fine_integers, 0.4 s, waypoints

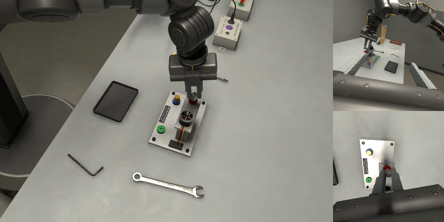R 721 -137 956, 20 3 -98, 97 16 20, 15. L 534 154 1069, 13 -99 -7, -99 -13 -4, 110. Camera 699 -660 1554, -5 60 -80, 97 21 10
72134,-13711,95604,19414,22918,2341,1481,53368,15398,106870,13427,-12240,12952,11000

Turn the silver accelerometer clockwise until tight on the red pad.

72101,-13734,95501,28897,10949,3146,879,53331,15368,106907,13421,-12247,12953,11000
